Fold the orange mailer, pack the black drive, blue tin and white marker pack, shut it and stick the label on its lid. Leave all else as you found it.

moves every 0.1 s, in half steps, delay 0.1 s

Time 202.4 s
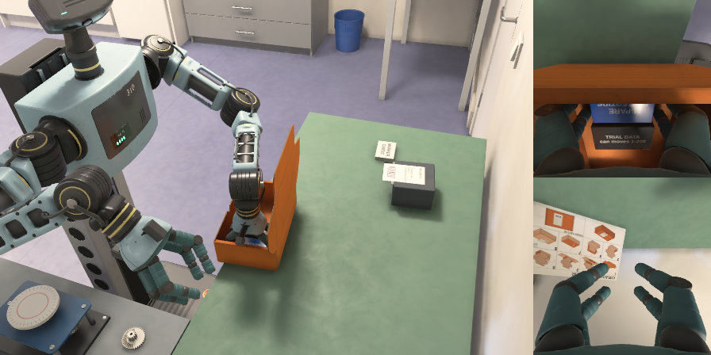C542 R456657360566571475536500593034t519475631i519525631m481525631r481475631e349647372 L470742450500600500403500526096t519557631i519445631m481445631r481556631e464682527

Li500499500
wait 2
L498494502
L498476504
L498442502
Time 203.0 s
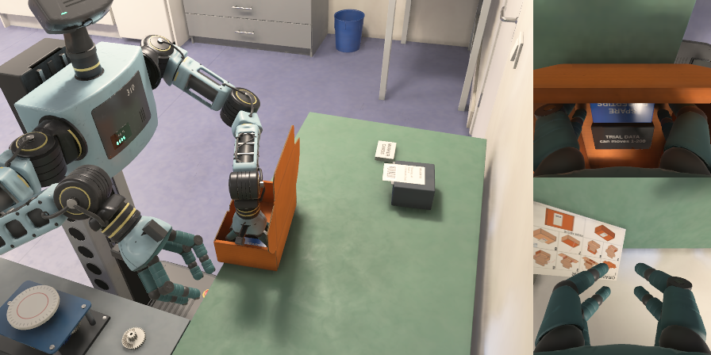C542 R456657360566571475536500593034t519475631i519525631m481525631r481475631e349647372 L470742450500600500403500526105t519561631i519440631m481440631r481561631e464682527

L496404504
L487372507
L479364512500496500500
L471386523502488500500e519460506
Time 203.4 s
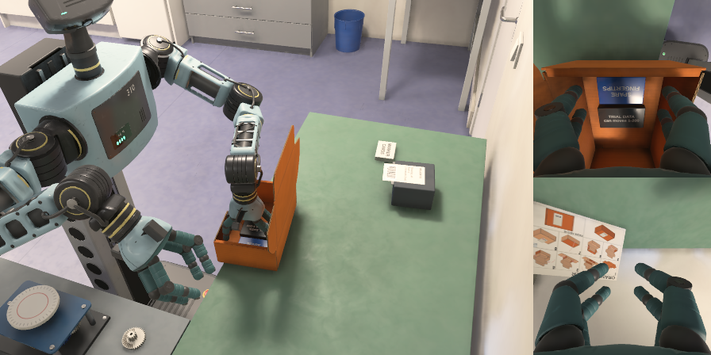C542 R456657360566571475536500593034t519475631i519525631m481525631r481475631e349647372 L470730450500600499403500526105t519561631i519440631m481440631r481561631e467679527

L473422543502474500500e523464529
L487456581502462502500e527476567
L509480624502450502500e532474616
L528492668502444502500e525478662
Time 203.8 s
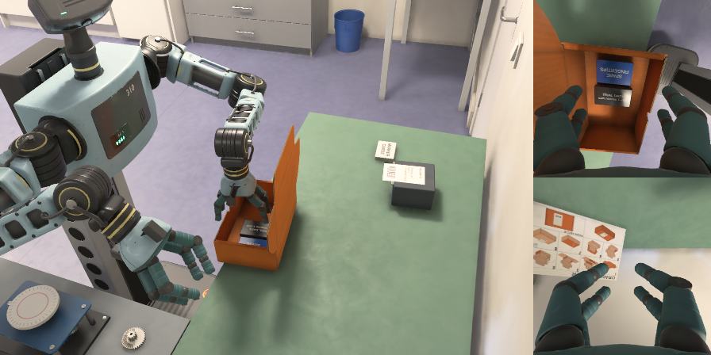C542 R455657360566571475536500593034t519475631i519525631m481525631r481475631e349647372 L466715456501600499401501515105t519561631i519440631m481440631r481560631e470673532

L539498697502442502500
L546500714502442502500
L550500714502442502500
L553500705504442502500
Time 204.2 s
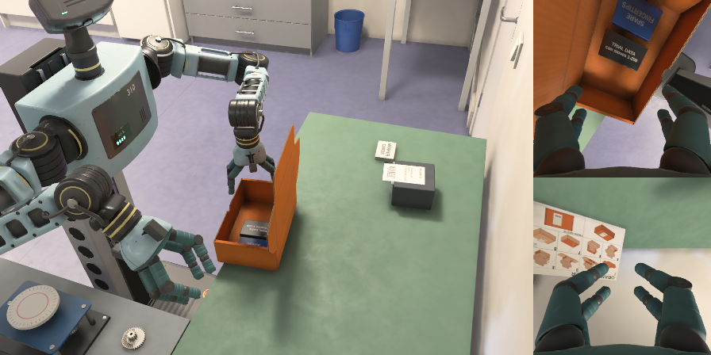C542 R456657361566571475536500593034t519475631i519525631m481525631r481475631e349647372 L473714488501600499402500481105t519561631i519440631m481440631r481560631e473671560

L560500689504442502500
L572500677504442502500
L583500664502440500500
L593500647502440500500
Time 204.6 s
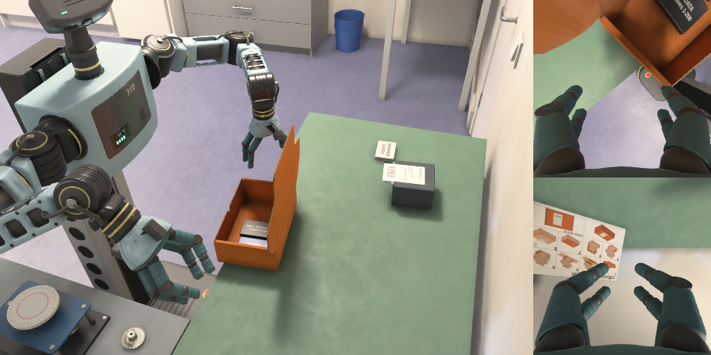C542 R456657361566571475536500593034t519475631i519525631m481525631r481475631e348647372 L483714517500600499412499452105t519561631i519440631m481440631r481560631e462666588

L603500628502442500500e463464548
L619498607502442498500e486480519
L635498589502442498500e511492491
L653500575502442498500
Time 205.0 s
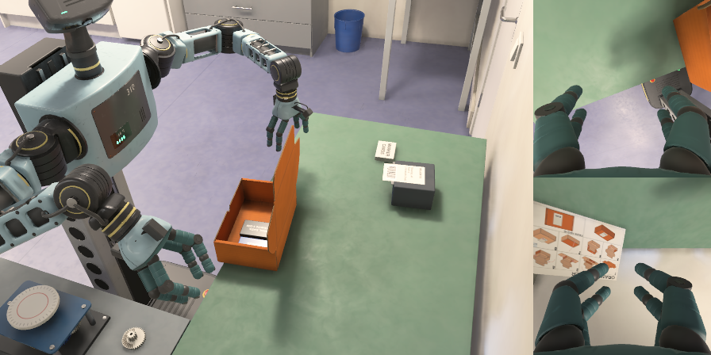C542 R456657361566571475536500593034t519475631i519525631m481525631r481475631e349647372 L500714536499600499432499426105t519561631i519440631m481440631r481560631e455660598

L671500558502442498500
L687500540502442498500
L672500524502448498500
L617500512502464496500
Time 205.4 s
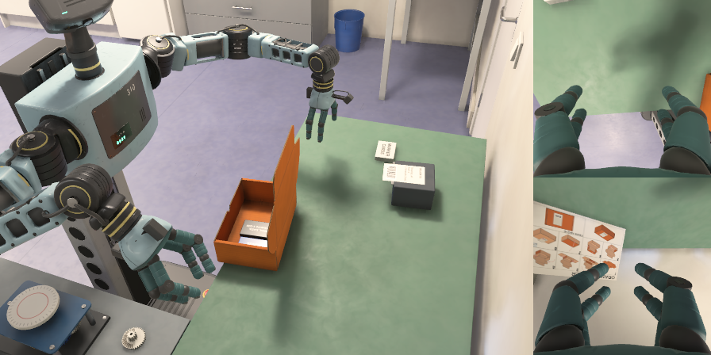C542 R456657361566571475536500593034t519475631i519525631m481525631r481475631e349647372 L528714545498600499459498409105t519561631i519440631m481440631r481560631e462662589

hold
hold
hold
hold
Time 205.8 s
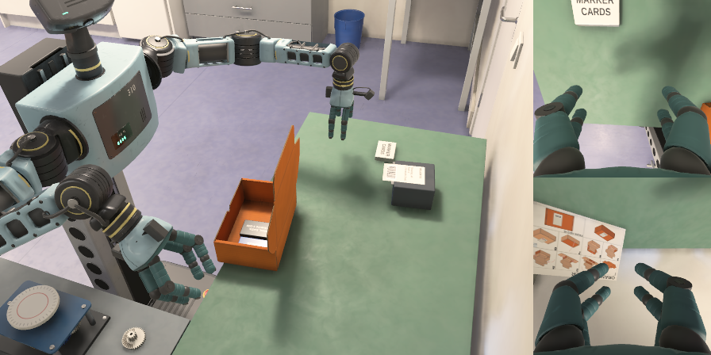C542 R456657361566571475536500593034t519475631i519525631m481525631r481475631e348647372 L539714546499600500470499405105t519561631i519440631m481440631r481560631e469662578

hold
B502501500
B510504500
B522509499
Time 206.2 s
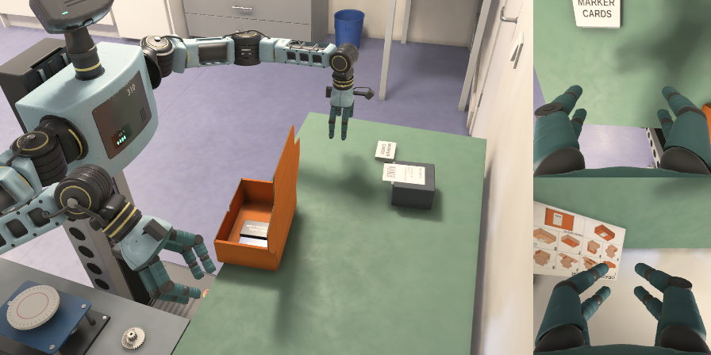C542 R456657361566571475536500593034t519475631i519525631m481525631r481475631e349647372 L539714546500600500470500405105t519561631i519440631m481440631r481560631e469662578

B534514498
B543518498
B548520498
B548521498
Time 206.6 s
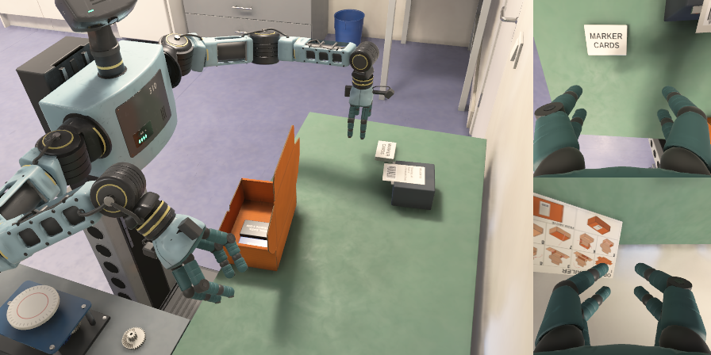C542 R472657361566571474536500593034t519475631i519525631m481525631r481475631e363647372 L556714546500600500469500405105t519561631i519440631m481440631r481560631e484662577

B544519498
B537515499
L492494501 B526510499
B513506499
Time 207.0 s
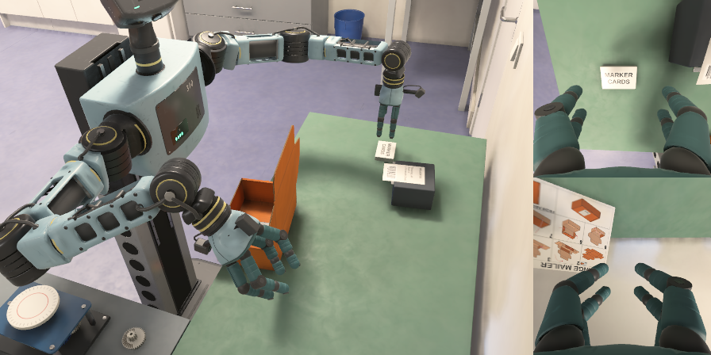C542 R491657361565571474537500593034t519475631i519525631m481525631r481475631e382647373 L576715546500600500469500405105t519561631i519440631m481440631r481560631e504662578

hold
hold
hold
hold
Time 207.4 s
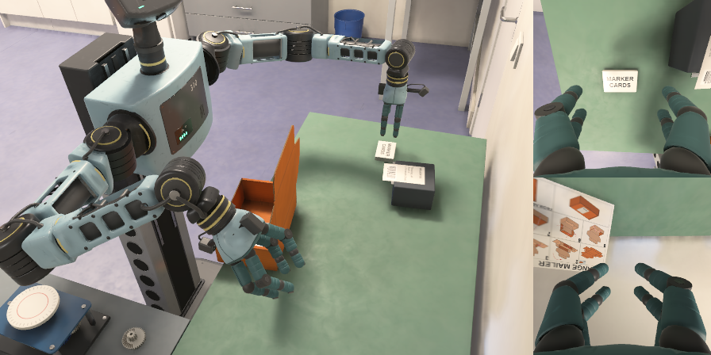C542 R491657361566571474537500593034t519475631i519525631m481525631r481475631e385647374 L577714545500600500469500405105t519561631i519440631m481440631r481560631e508662578

hold
hold
hold
hold
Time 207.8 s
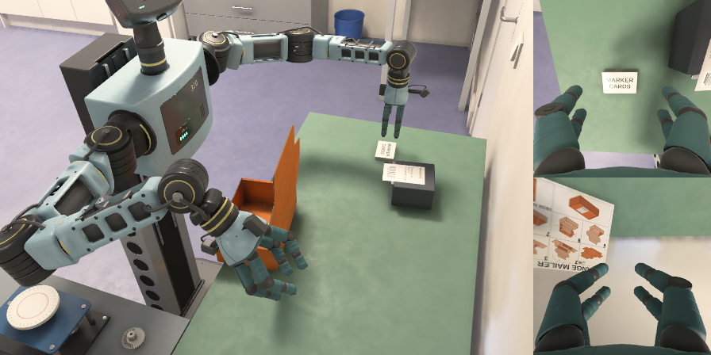C542 R493657361565571474537500593034t519475631i519525631m481525631r481475631e386647373 L578714545500600500469500405105t519561631i519440631m481440631r481560631e508662578

hold
hold
hold
hold
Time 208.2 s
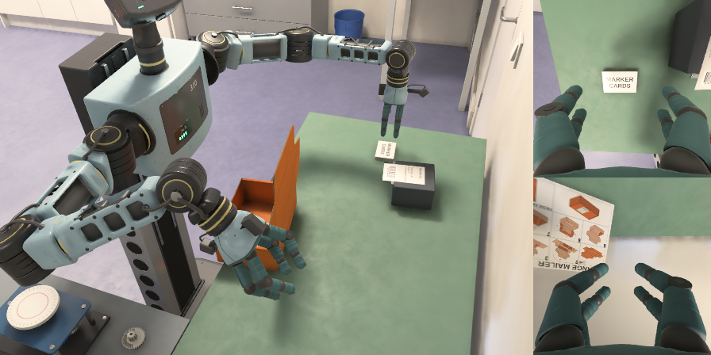C542 R492657361565571474537500593034t519475631i519525631m481525631r481475631e385647373 L578714545500600500469500405105t519561631i519440631m481440631r481560631e508662578

hold
L495542508
L493584511
L490612515
L493612513
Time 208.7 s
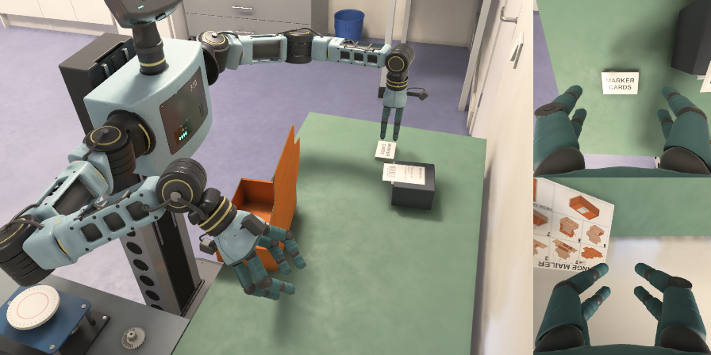C542 R492657361565571474537500593034t519475631i519525631m481525631r481475631e385647374 L578719546500600500469500405105t519561631i519440631m481440631r481560631e508664578

L493598509
L495582506
L496566504
L496552502
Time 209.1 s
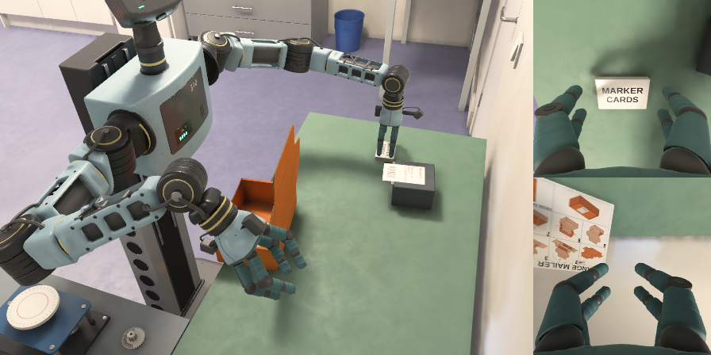C542 R492657361565571474537500593034t519475631i519525631m481525631r481475631e385647373 L577736547500600500469500405105t519561631i519440631m481440631r481560631e507670577

L498534502
L498518502
hold
hold
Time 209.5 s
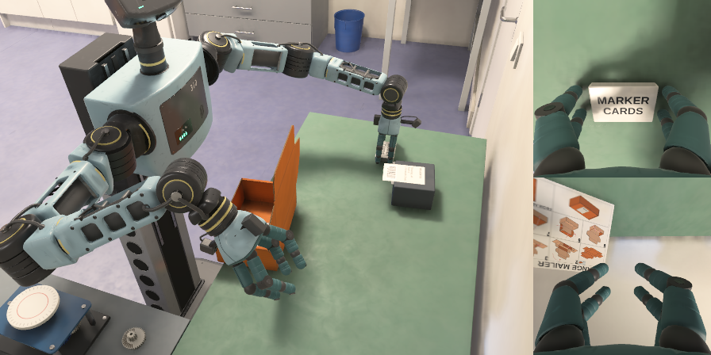C542 R492657361565571474537500593034t519475631i519525631m481525631r481475631e385647374 L577743548500600500469500405105t519561631i519440631m481440631r481560631e507673575

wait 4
L496498500
hold
hold
hold
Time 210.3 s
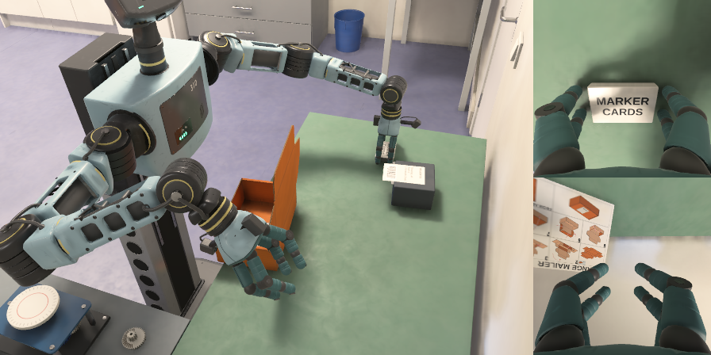C542 R492657361565571474537500593034t519475631i519525631m481525631r481475631e385647373 L577743547500600500469500405105t519561631i519440631m481440631r481560631e506673575

Lt500495500i500505500m500505500r500495500
hold
Lt500495500i500505500m500505500
Lt500495500i500505500m500505500r500496500
Lt500495500i500505500m500505500r500496500
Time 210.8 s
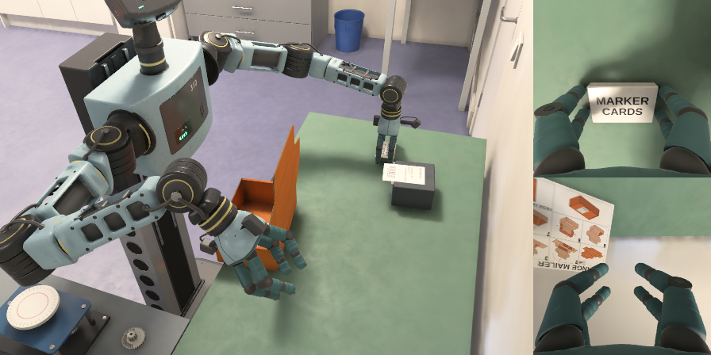C542 R492657361565571474537500593034t519475631i519525631m481525631r481475631e385647373 L577743547500600500469500405096t519556631i519444631m481444631r481556631e506673575

Lt500495500i500505500m500505500r500496500
Lt500495500i500505500m500505500r500496500
Lt500495500i500505500m500505500r500496500
Lt500501500i500499500m500501500r500495500
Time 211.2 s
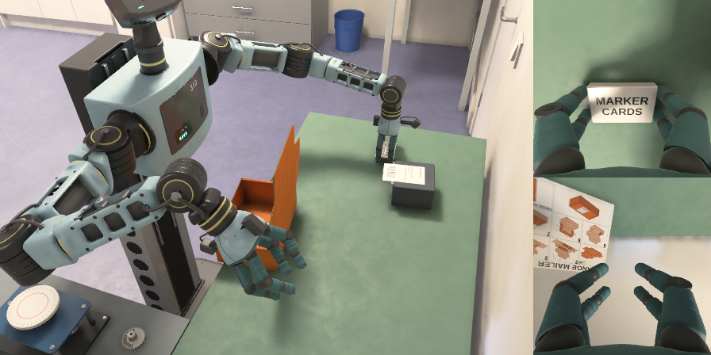C542 R492657361565571474537500593034t519475631i519525631m481525631r481475631e385647373 L577743547500600500469500405086t519551631i519449631m481449631r481552631e506673575

Lt500497501i500505501m500505501
Lt500490501i500516501m500516501r500486501
Lt500482500i500527499m500527499r500476500
Lt500481499i500529498m500529498r500472499
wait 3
L498496502
L498478502
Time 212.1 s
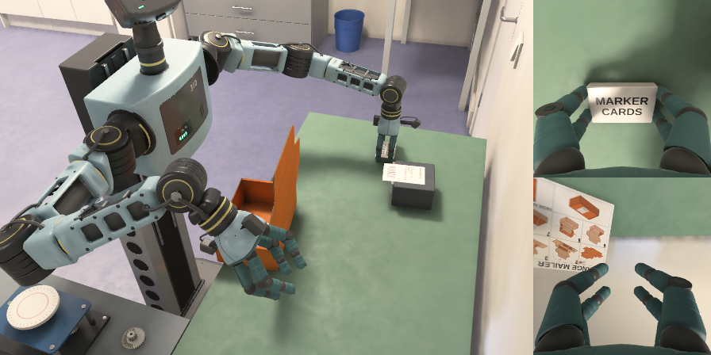C542 R492657361565571474537500593034t519475631i519525631m481525631r481475631e385647374 L577743547500600500469500405082t519549631i519451631m481451631r481549631e506673575

L498454502
L498422500
L498394500e504456521
L500368500
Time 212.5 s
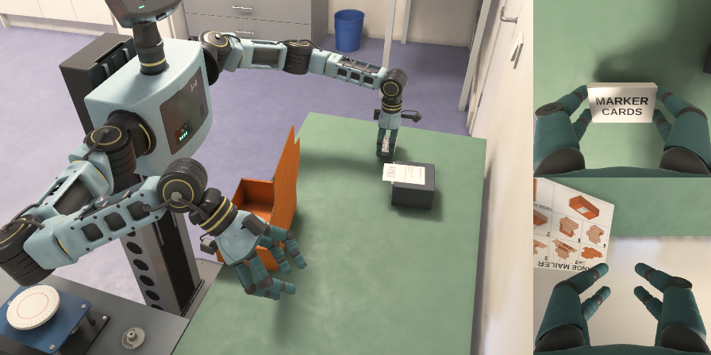C542 R493657361565571474537500593034t519475631i519525631m481525631r481475631e385647374 L577737548500600500469500405082t519549631i519451631m481451631r481549631e506671577

L500358500
L500390502
L498434500
L498472502
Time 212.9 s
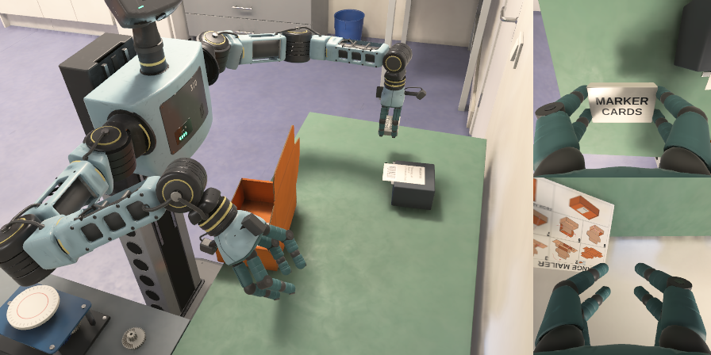C542 R492657361565571474537500593034t519475631i519525631m481525631r481475631e385647374 L577716547501600500469500405082t519549631i519451631m481451631r481549631e507663580

hold
hold
hold
B499500500
B492497500
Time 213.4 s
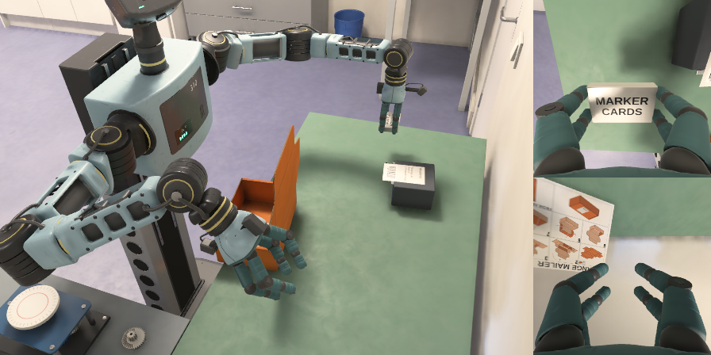C542 R492657361565571474537500593034t519475631i519525631m481525631r481475631e385647373 L577714547500600500469500405082t519549631i519451631m481451631r481549631e507662580

B479491501
B465485502
B454480503
B449478503
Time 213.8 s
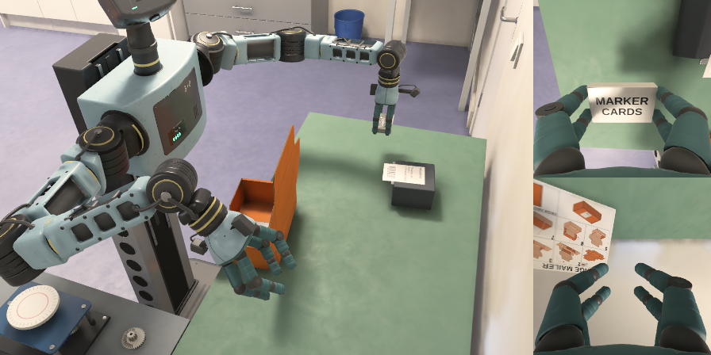C542 R488658361565571474537500593034t519475631i519525631m481525631r481475631e377647373 L572715548499600500469500405082t519549631i519451631m481451631r481549631e498662581

B449478503
B455481503
B465485502
B479491501
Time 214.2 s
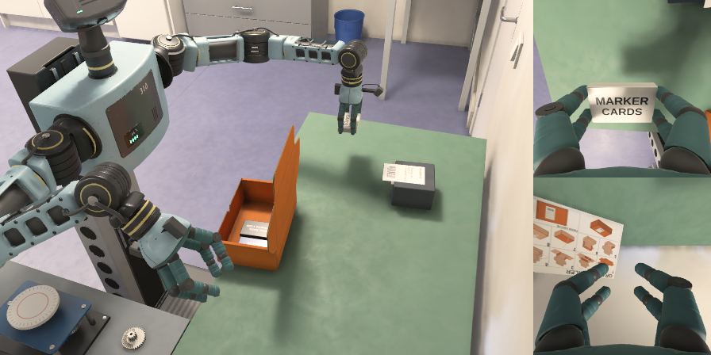C542 R463657361566571475536500593034t519475631i519525631m481525631r481475631e355647372 L546713548500600500470500405082t519549631i519451631m481451631r481549631e475662580

hold
hold
hold
hold
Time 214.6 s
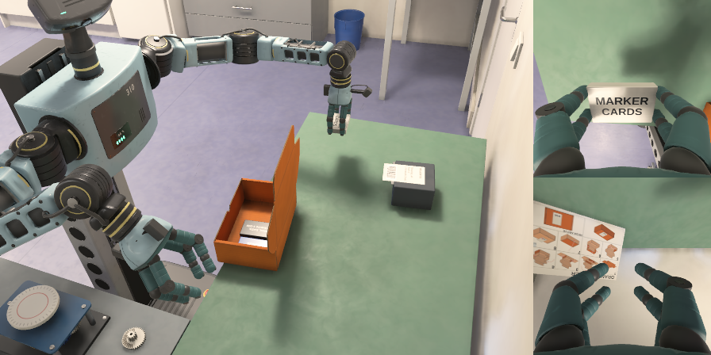C542 R457657361566571475536500593034t519475631i519525631m481525631r481475631e350647372 L538714549500600500470500405082t519549631i519451631m481451631r481549631e469662580

hold
hold
hold
hold
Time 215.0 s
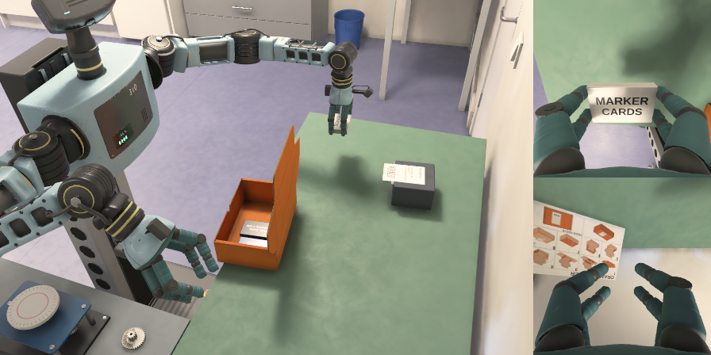C542 R457657361566571475536500593034t519475631i519525631m481525631r481475631e350647372 L538714549500600500470500405082t519549631i519451631m481451631r481549631e469662580

L446500494500522500500
L389498488500542500500
L344498477500560500500
L328496468500566502500
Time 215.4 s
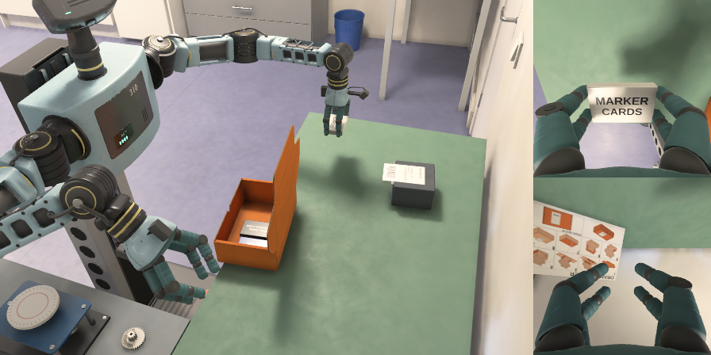C542 R458657361566571475536500593034t519475631i519525631m481525631r481475631e350647372 L533714548501600500462501408082t519549631i519451631m481451631r481549631e466663586

L334498452500570504500
L347500442500570504500
L365500429500570504500
L378500419500570504500
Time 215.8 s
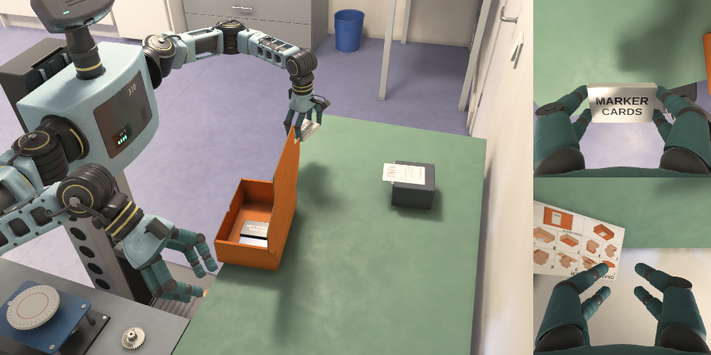C542 R457657361566571475536500593034t519475631i519525631m481525631r481475631e350647372 L510714543502600501435502424082t519549631i519451631m481451631r481549631e456661598

L389498406500570504500e520510478
L397500392500570504500
L406500379500570504500
L416500366498570504500
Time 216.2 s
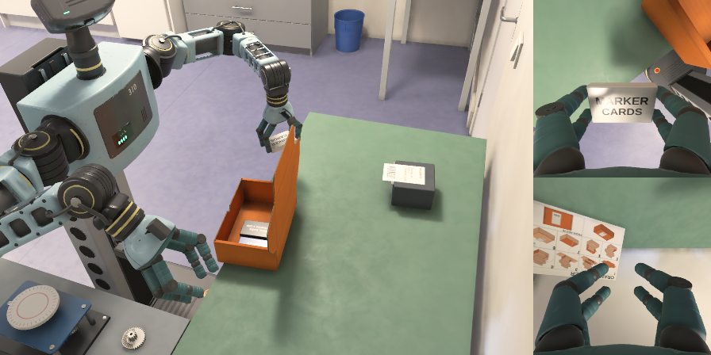C542 R457657361566571475536500593034t519475631i519525631m481525631r481475631e350647372 L490714527501600501409501458082t519549631i519451631m481451631r481549631e457662596

L431500358498570502500
L445502351498570502500
L466506346498570500500e560528355
L484512349498566500500e548518354
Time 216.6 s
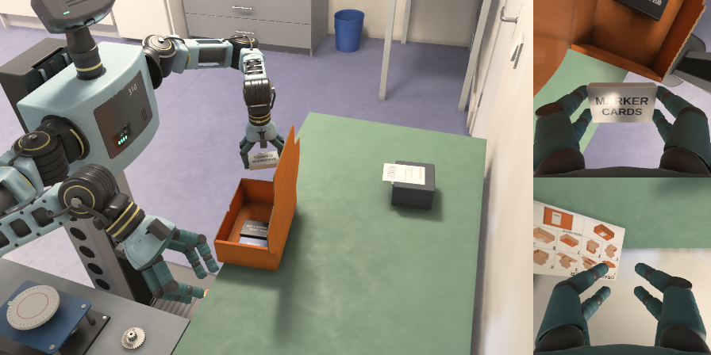C542 R457657361566571475536500593034t519475631i519525631m481525631r481475631e350647372 L479714508500600500400500490082t519549631i519451631m481451631r481549631e467669580

L494510389498548500500
L497506437498528500500
L498502478
hold
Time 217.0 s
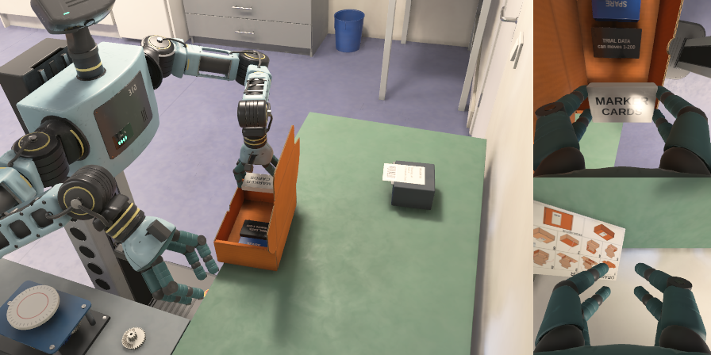C542 R457657360566571475536500593034t519475631i519525631m481525631r481475631e350647372 L476716486499600501403499524082t519549631i519451631m481451631r481549631e473671562

hold
hold
hold
R498498502
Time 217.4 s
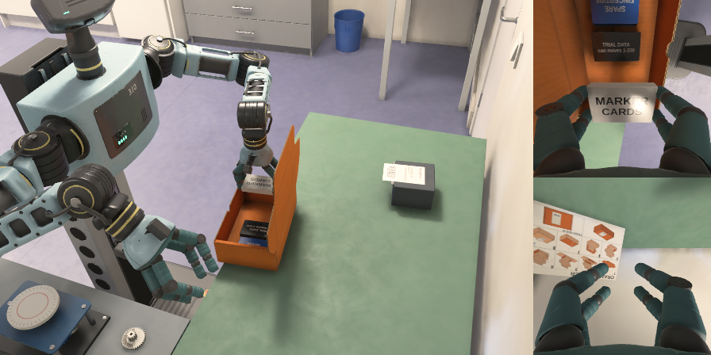C542 R457657361566571475536500593034t519475631i519525631m481525631r481475631e350647372 L476716485500600500403500526082t519549631i519451631m481451631r481549631e473671561

hold
L500500504
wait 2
L500498502
hold
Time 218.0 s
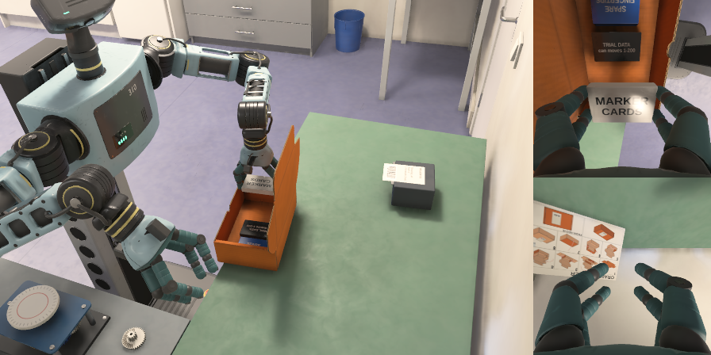C542 R457657361566571475536500593034t519475631i519525631m481525631r481475631e350647372 L476716485499600500403500526082t519549631i519451631m481451631r481549631e473671561

hold
L510522501
L518550498
L518582498
L512600499
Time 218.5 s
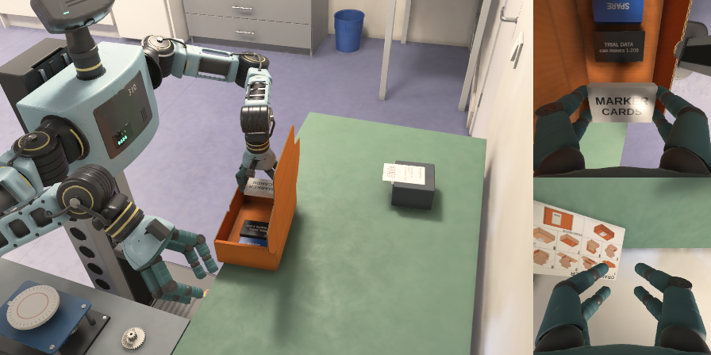C542 R457657361566571475536500593034t519475631i519525631m481525631r481475631e350647372 L478721485499600500403499526082t519549631i519451631m481451631r481549631e473672561

L506604501
L500600502
L498580504
L498556504
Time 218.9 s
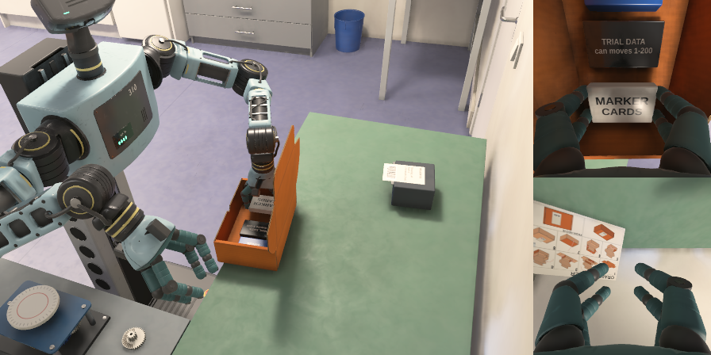C542 R457657361566571475536500593034t519475631i519525631m481525631r481475631e350647372 L479737484499600500403499526082t519549631i519451631m481451631r481549631e471678560

L498532504
hold
L500504502
hold
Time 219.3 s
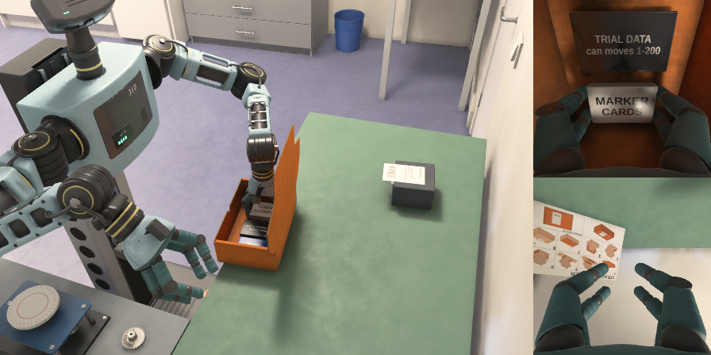C542 R457657361566571475536500593034t519475631i519525631m481525631r481475631e350647372 L479742484500600500403500526082t519549631i519451631m481451631r481549631e469681560

L500502502500500500500
hold
Lt500486501i500521500m500521500r500480500
Lt500495501i500507501m500507501r500493501
Lt500501500i500499500m500499500r500501500
Lt500503500i500497500m500497500r500503500
Lt500505500i500495500m500495500r500505500
Lt500510500i500490500m500490500r500510500
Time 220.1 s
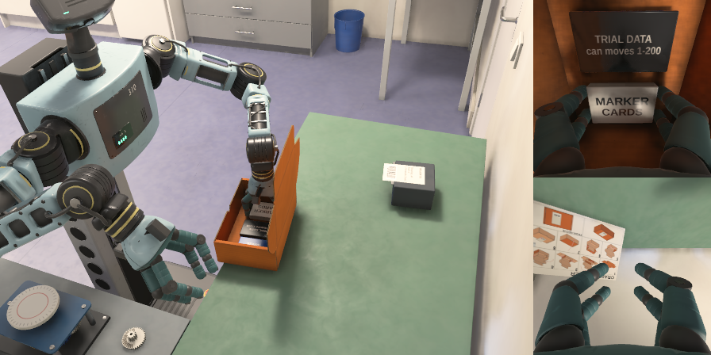C542 R457657361566571475536500593034t519475631i519525631m481525631r481475631e350647372 L479742484500600500403500526087t519552631i519448631m481449631r481552631e469681560

Lt500508500i500492500m500492500r500508500
Lt500504500i500494500m500493500r500505500
Li500498500m500497500r500501500
L500496502m500500499r500499500
L500490502i500501500m500501500
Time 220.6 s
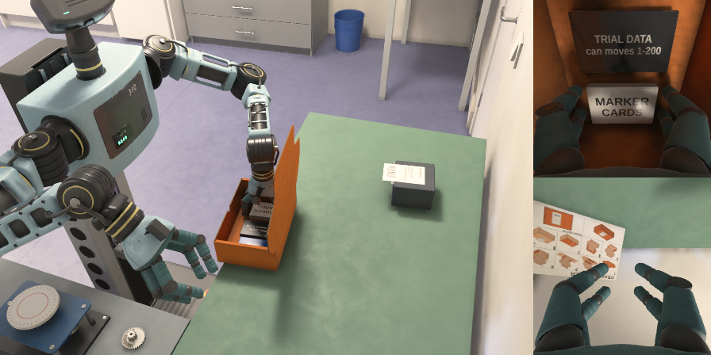C542 R457657361566571475536500593034t519475631i519525631m481525631r481475631e350647372 L479743484500600500403500526104t519560631i519440631m481440631r481560631e469681560

L500468502
L498442502m500501500e512474503
L498414502i500501500
L496394504
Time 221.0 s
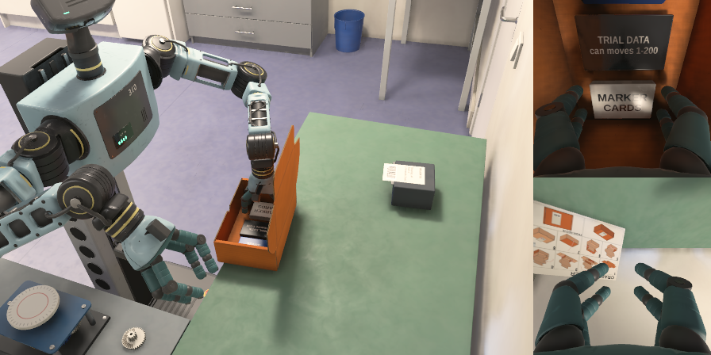C542 R457657361566571475536500593034t519475631i519525631m481525631r481475631e350647372 L479739484500600500403500526103t519559631i519441631m481441631r481559631e470679560

L481378506
L467374511
L466406513
L477446510
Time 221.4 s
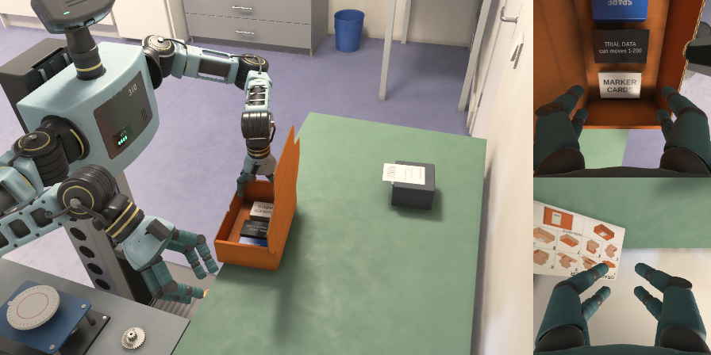C542 R457657361566571475536500593034t519475631i519525631m481525631r481475631e350647372 L477721485500600499403500526102t519559631i519441631m481441631r481559631e472673561

hold
hold
hold
hold
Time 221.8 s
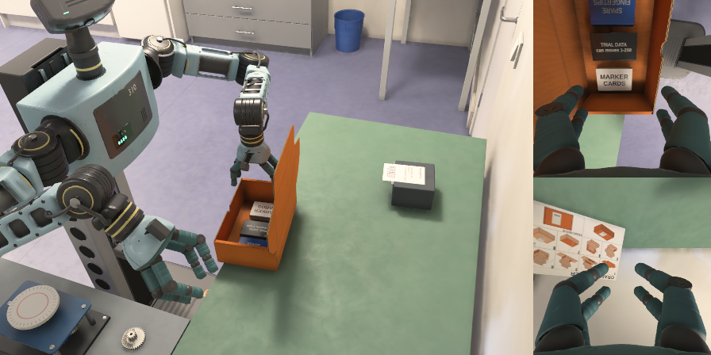C542 R457657361566571475536500593034t519475631i519525631m481525631r481475631e350647372 L474714486500600500403500526102t519559631i519441631m481441631r481559631e473671561

B499500501
B492496511
B481490526
L494496503 B472485538
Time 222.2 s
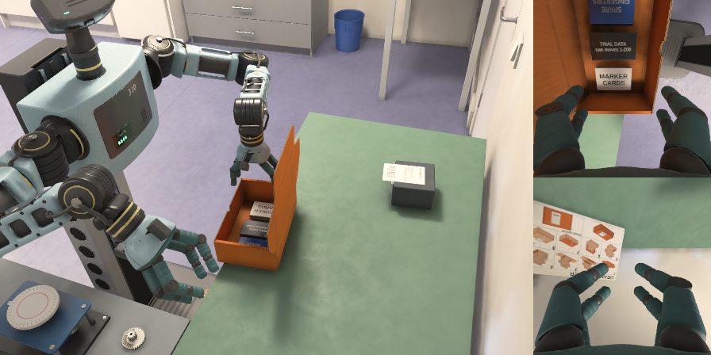C542 R457657361566571475535500594034t519475631i519525631m481525631r481475631e350647372 L474714486500600500403500526102t519559631i519441631m481441631r481559631e471671562

B472485538
B481490525
hold
hold
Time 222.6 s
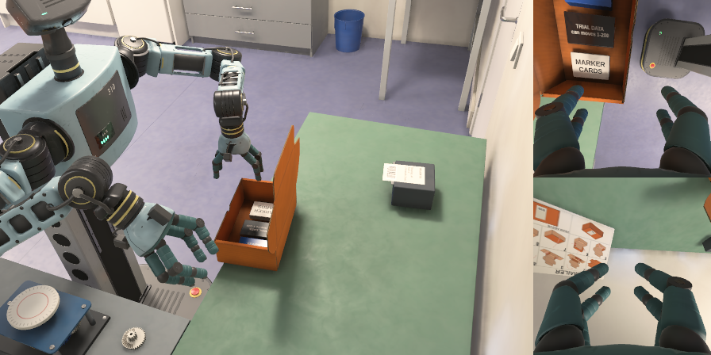C542 R457656369568571482526500597034t519475631i519525631m481525631r481475631e351647369 L462713495500600500401500516102t519559631i519441631m481441631r481559631e453671570

hold
hold
hold
hold
